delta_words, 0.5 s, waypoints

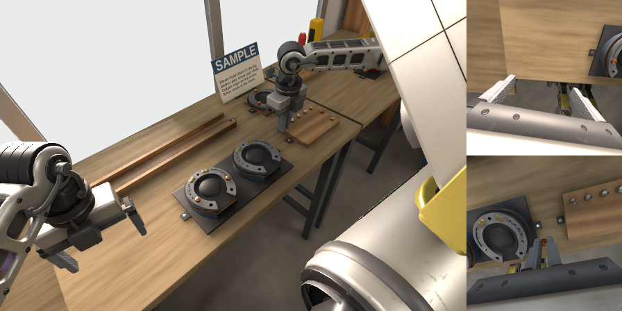R 122 481 580, 0 100 0, 76 0 65, 12. L -248 415 193, 0 100 0, 85 0 53, 110. Base. Camera 582, -4 72 70, 100 6 0

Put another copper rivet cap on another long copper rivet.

R left 90 near 85 tipaway 0 close 12 L right 0 B500500500
